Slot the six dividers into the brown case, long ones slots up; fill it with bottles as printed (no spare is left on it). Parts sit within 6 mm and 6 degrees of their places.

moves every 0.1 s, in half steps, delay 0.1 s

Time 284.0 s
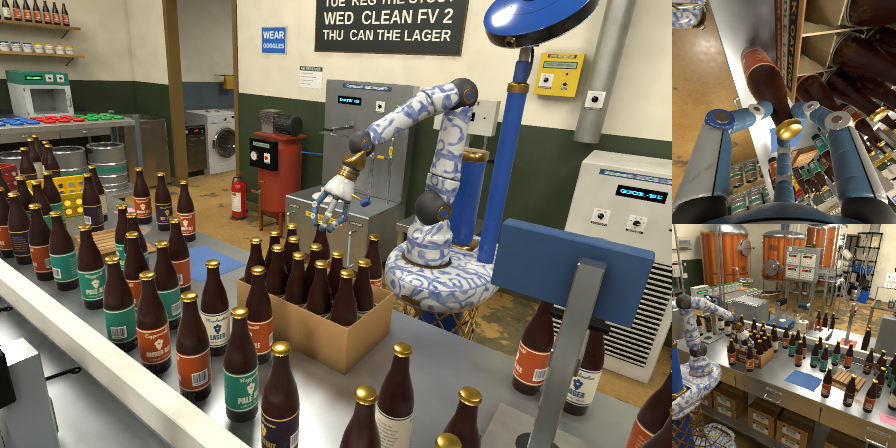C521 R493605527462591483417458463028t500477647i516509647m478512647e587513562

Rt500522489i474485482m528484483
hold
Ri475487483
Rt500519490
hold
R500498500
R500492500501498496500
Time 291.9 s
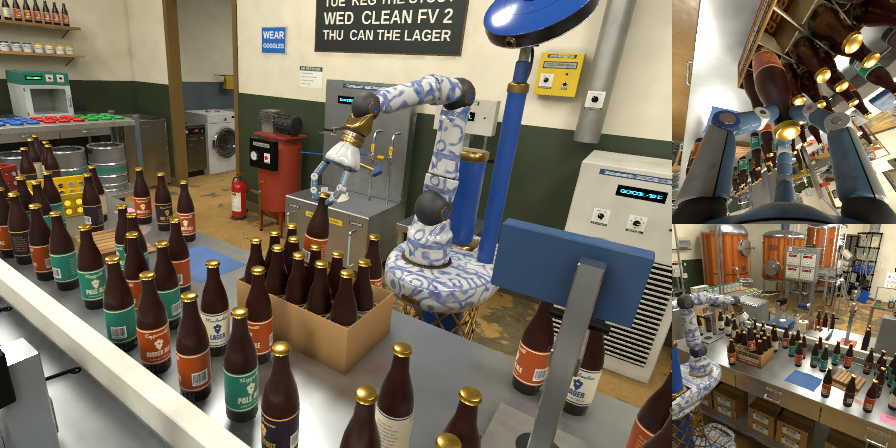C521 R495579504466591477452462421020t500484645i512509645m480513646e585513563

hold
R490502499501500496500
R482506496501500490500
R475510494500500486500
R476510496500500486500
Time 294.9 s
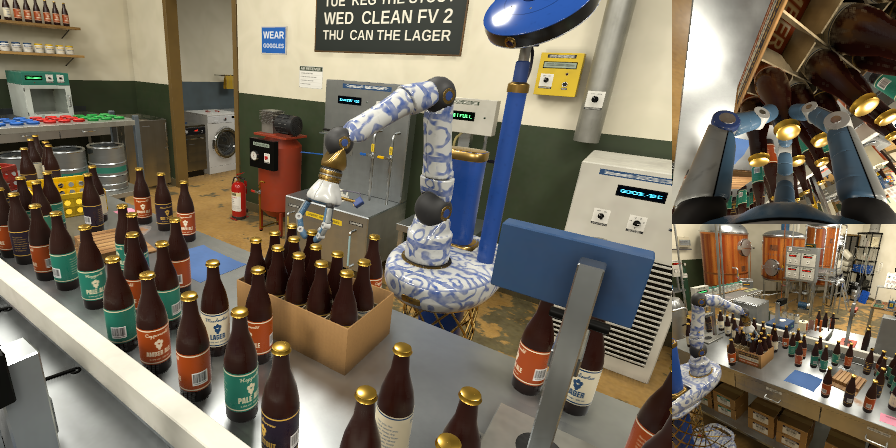C521 R488604502479595479447471420022t500483645i514507646m480514646e568513551

Rt500499500i501502500
Rt500498500i501502500m500500499
Rt500497500i502502500m499501499
Rt500490500i510506500m493503499
Rt500490501i510506500m491503500
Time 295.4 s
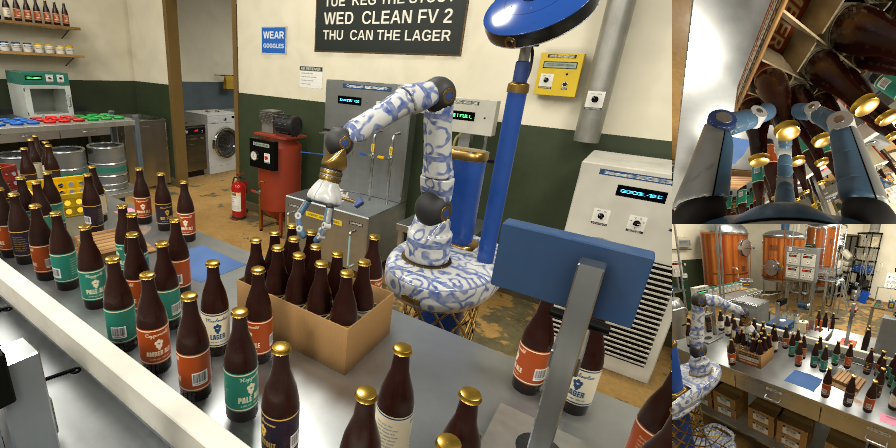C521 R488604502479595479447471420029t500480645i516510646m477515646e568513551

Rt500492501m492503500
Ri504502501
Rm501499500
Rm504497500
Rm505497500
Rm504498500
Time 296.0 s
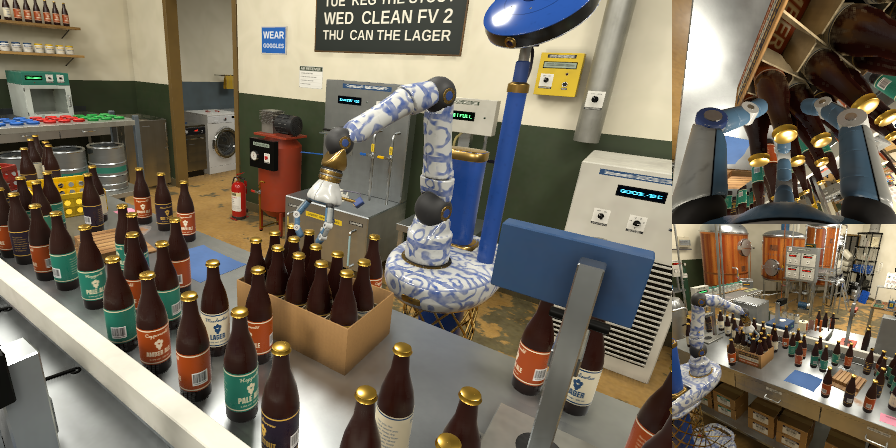C521 R488604502479595479447471420047t500470646i526515647m470517646e568513551

Rt500498500i501500499m502499500
R500484500499500499500t500494500i505503499m497502500
R500458500i505503500m496502500
R496430490
R487414470497500500500m499501500
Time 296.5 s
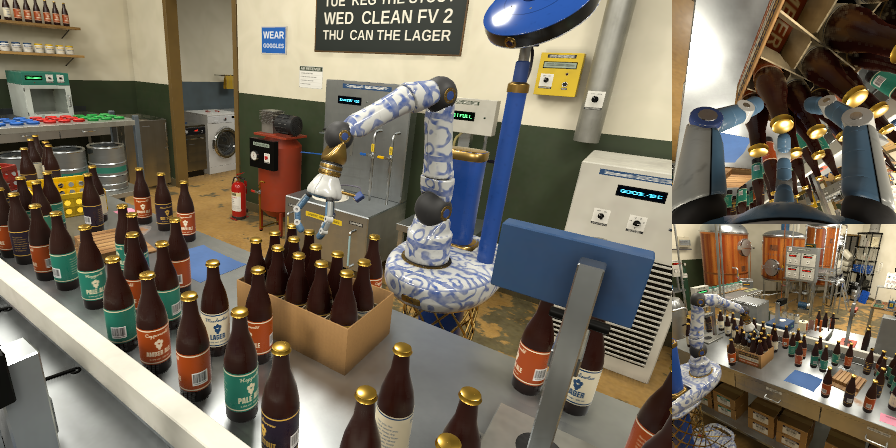C521 R488596502479595478447470421055t500464646i531518646m469518647e570513552

R473426442494500500500
R461456417493500501500
R454484398492500503500
R453502394490502501500
R454512396490502501500
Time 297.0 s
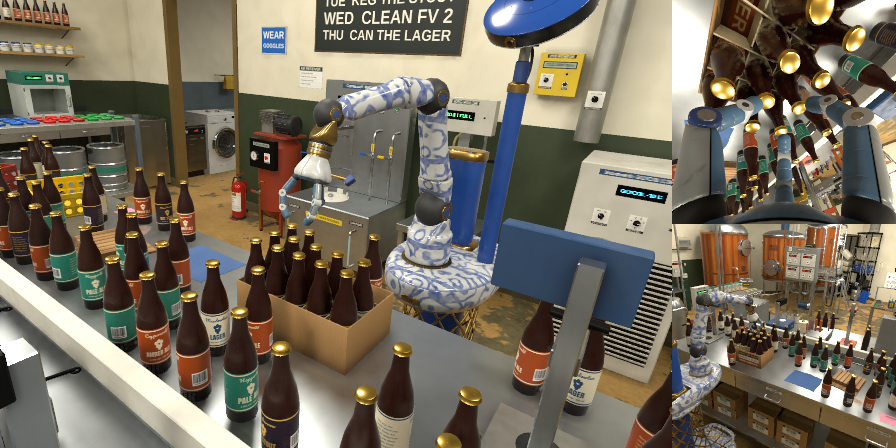C521 R480586483479594473447466422056t500464646i531518647m469518647e563515546

R453516394490502504500
R453518394490500504500
R454518398490500504500
R460518413492500503500
R470514434
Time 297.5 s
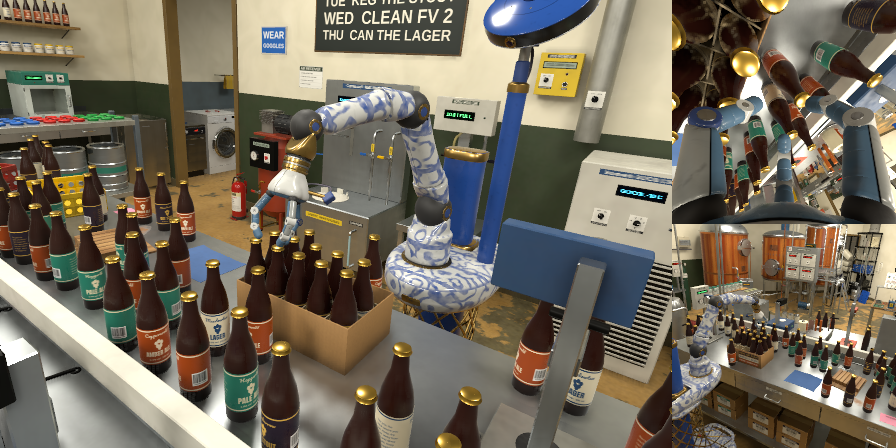C521 R467590455477592467447460425056t500464646i531518647m469518647e545525527

R481510459
R493504482
hold
hold
R499504499i500499500
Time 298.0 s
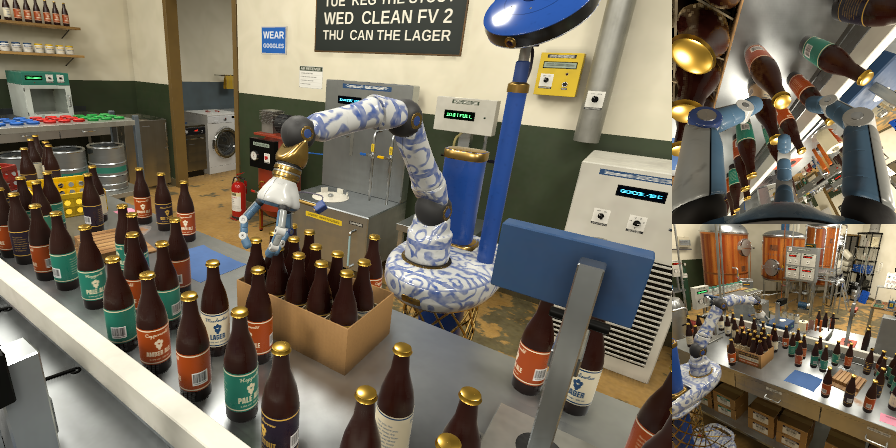C521 R465591450477591466447459426056t500464646i531518647m469518647e542528523

R494518492499502501500t500504500i496497500m504497500
R490534484497502503500
R491546486t500504500i496498500m504497500
R494552492t500504500i496498500m504498500
R499550496t500504500i496498500m504498500
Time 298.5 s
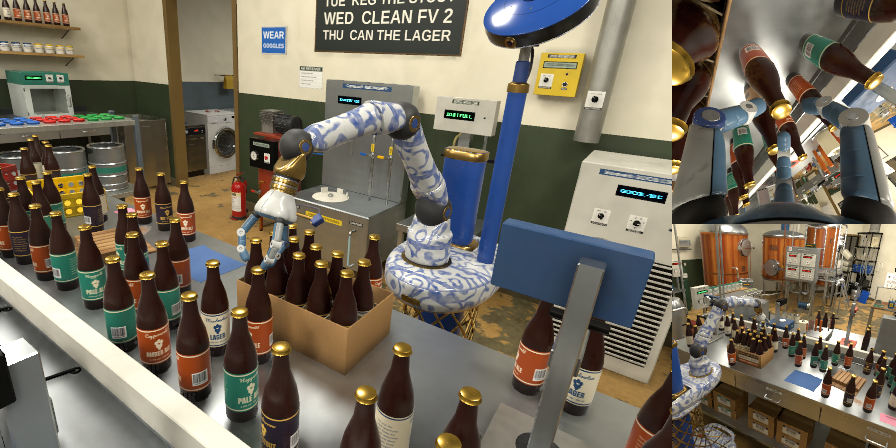C521 R463599447475590465447457427046t500469646i527515647m473515647e541529521

R500540500t500504500i496498500m504498500
R500524500t500504500i496498500m504498500
R500508500t500504500i496498500m504498500
Rt500504500i496498500m504498500
Rt500504500i496497500m504498500
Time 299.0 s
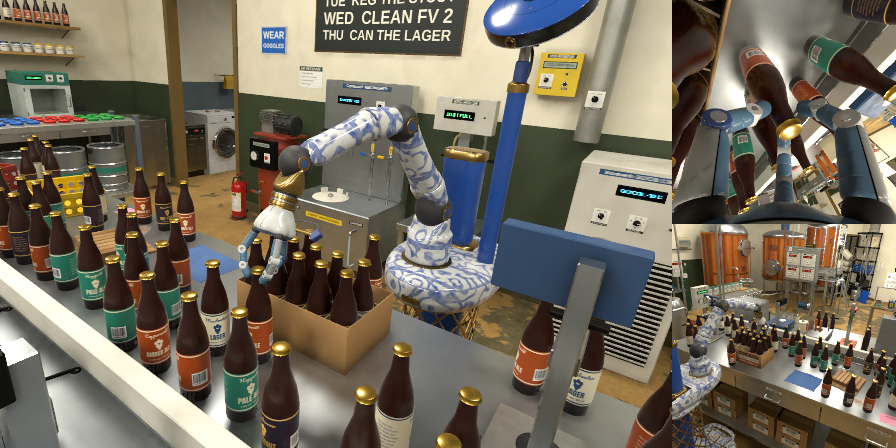C521 R463606447475590465447457427033t500475646i521512647m479512647e539531520

Rt500504500i496497500m502499500
Rt500499500i496497500m500500499
Rt500499500i495498500
Ri495498500
Rt500512496i487493493m514492494
Rt500521491i477487484m525485486
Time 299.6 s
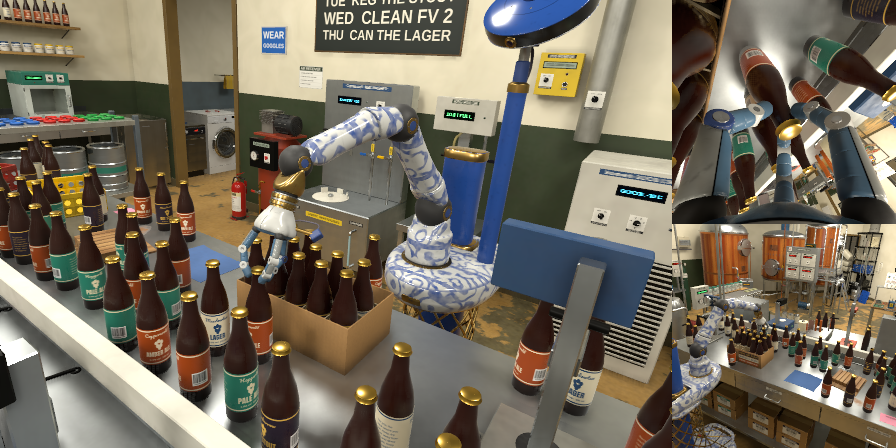C521 R463606447475590465447457427027t500477646i515509647m479512646e539530520

Rt500521489i475486481m528484483
Rt500519490
hold
R499494499504500499500i476487483
R499488499510500496500
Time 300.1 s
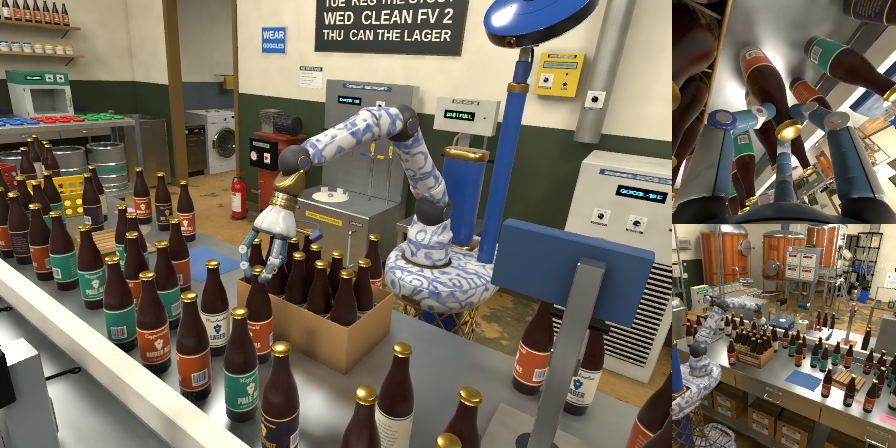C521 R463606447476591466447458427022t500480645i514507646m481511646e539531520

R497482497511500494500
R500474500510500493500t500521489i472488480m530484481
R503452500t500524486i469487476m532482477
R506424500t500526484i466486473m534480474
R511400500
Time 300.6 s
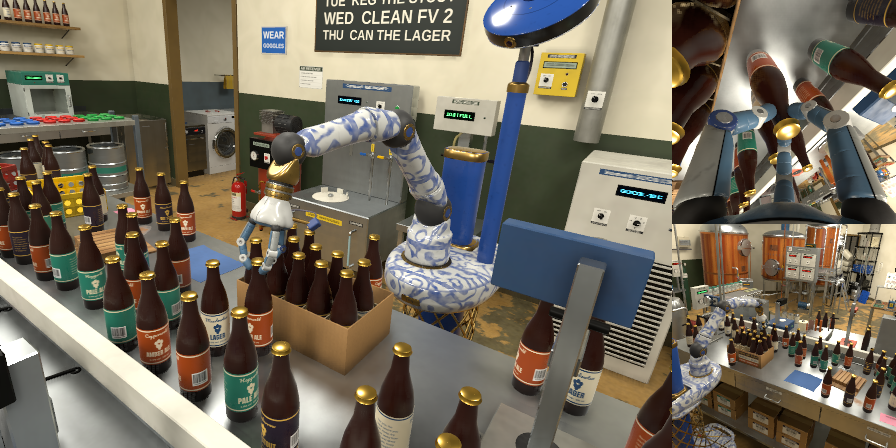C521 R463597446480594473445466424021t500482645i514505645m482511646e538533517

R517390500t500525485i466486473m534480473
R527388498501500501500
R534390497
R544392498501500504500i465487473m534479473
R548396500503500506500
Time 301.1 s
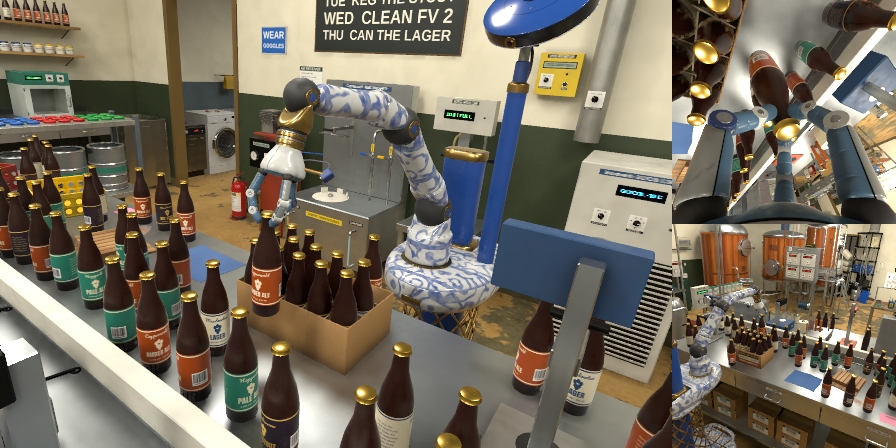C521 R469572446479594473445466424020t500482645i514505645m482511646e540532517

R552396507503500506500
R555398515503500506500
R554406531503500506500
R557412545501498507500i465488474m535480473
R560428565503498506500
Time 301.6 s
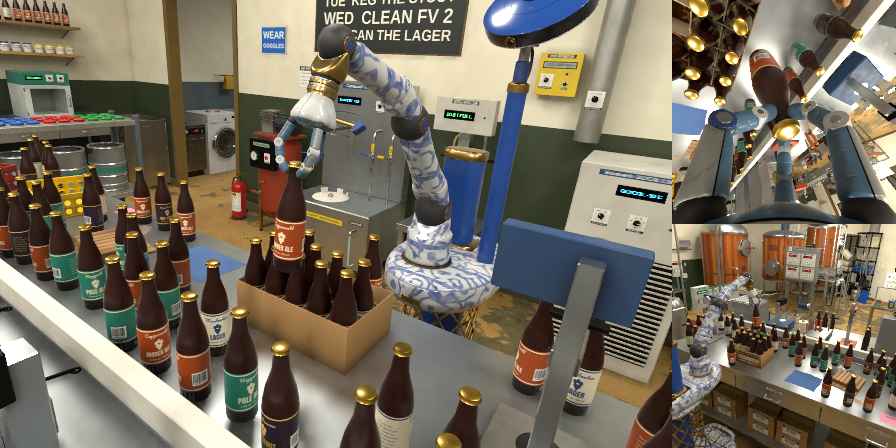C521 R483546450474593475447465423020t500482645i514506645m481511646e546529518

R563446579503500506500
R563466587503500506500
R566484590503500506500t500524486i465488473m536479471
R566502593504500504500
R564518592504500504500
